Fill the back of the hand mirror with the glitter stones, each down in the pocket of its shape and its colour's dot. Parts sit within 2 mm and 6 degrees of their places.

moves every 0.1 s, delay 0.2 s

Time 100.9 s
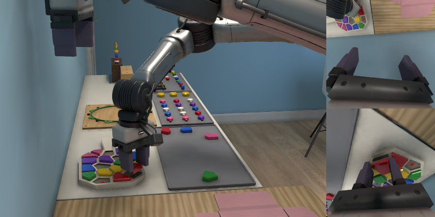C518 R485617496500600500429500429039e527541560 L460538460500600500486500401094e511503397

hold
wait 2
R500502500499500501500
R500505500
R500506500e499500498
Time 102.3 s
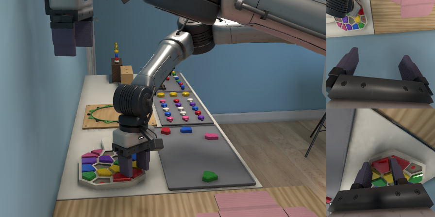C518 R485620496499600499429499429044e527542559 L460538460500600500486500401094e511503397

R500498500
R502494500500499500500
R510490500500492500503
R520489500500483500500
R534492500500472500500
R546495499500462500500
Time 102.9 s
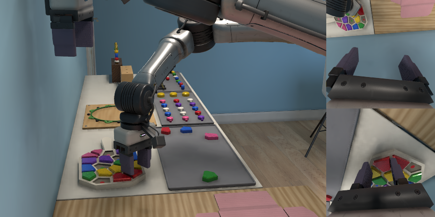C518 R486618496499600500431499428044e527541560 L460538460500600500486500401094e511504397

R552497499500457500500
R553499499501455500500
R554502499501455500500e503492507
R553504498501456499500e501495502
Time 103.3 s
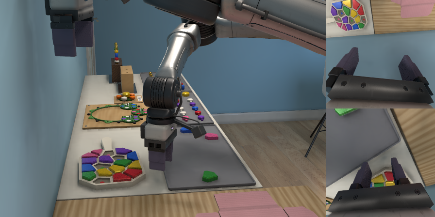C518 R504615496499600499477499403047e530537567 L460538460500600500486500401094e511504397

R545506499500463499500e500498499
R534508499500472499500
R519507500500484499500
R507506500500494500500
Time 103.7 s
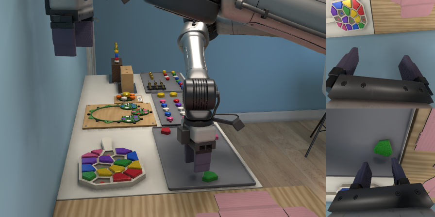C518 R523616495499600500533500405047e531535569 L460538460500600500486500401094e511503397

R501504500500499500500
R501503500
R500501500
hold
